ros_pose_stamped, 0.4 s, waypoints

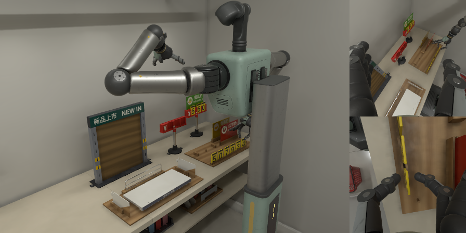R 264 -509 96, 18 32 -93, 98 -16 13, 24, tips 0 -22 145, 23 100 131, 0 20 146, -23 103 129. L 415 71 682, 37 -77 -52, -92 -40 -6, 126, tips 0 76 145, 23 -74 147, 0 -74 147, -23 -74 147. Base. Camera -582 1177 898, 62 -71 -33, -76 -65 -2
right_pose: {position: {x: 0.2637, y: -0.5089, z: 0.0958}, orientation: {x: -0.740, y: -0.647, z: -0.175, w: 0.065}}
right_gripper: {position: 0.0237}
right_thumb: {thumb_x: 0.0000, thumb_y: -0.0218, thumb_z: 0.1445}
right_index: {index_x: 0.0230, index_y: 0.1005, index_z: 0.1311}
right_middle: {middle_x: 0.0000, middle_y: 0.0196, middle_z: 0.1461}
right_ring: {ring_x: -0.0230, ring_y: 0.1027, ring_z: 0.1291}
left_pose: {position: {x: 0.4154, y: 0.0707, z: 0.6817}, orientation: {x: 0.722, y: -0.490, z: 0.422, w: 0.246}}
left_gripper: {position: 0.1261}
left_thumb: {thumb_x: 0.0000, thumb_y: 0.0758, thumb_z: 0.1449}
left_index: {index_x: 0.0230, index_y: -0.0741, index_z: 0.1465}
left_middle: {middle_x: 0.0000, middle_y: -0.0741, middle_z: 0.1465}
left_ring: {ring_x: -0.0230, ring_y: -0.0741, ring_z: 0.1465}
base: {forward: 0.0000, left: 0.0000, turn_left: 0.000}

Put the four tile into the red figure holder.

right_pose: {position: {x: 0.2633, y: -0.5089, z: 0.0770}, orientation: {x: -0.740, y: -0.646, z: -0.175, w: 0.066}}
right_gripper: {position: 0.0125}
right_thumb: {thumb_x: 0.0000, thumb_y: -0.0157, thumb_z: 0.1445}
right_index: {index_x: 0.0230, index_y: 0.1034, index_z: 0.1283}
right_middle: {middle_x: 0.0000, middle_y: 0.0135, middle_z: 0.1461}
right_ring: {ring_x: -0.0230, ring_y: 0.1020, ring_z: 0.1292}
left_pose: {position: {x: 0.4159, y: 0.0704, z: 0.6815}, orientation: {x: 0.722, y: -0.490, z: 0.422, w: 0.246}}
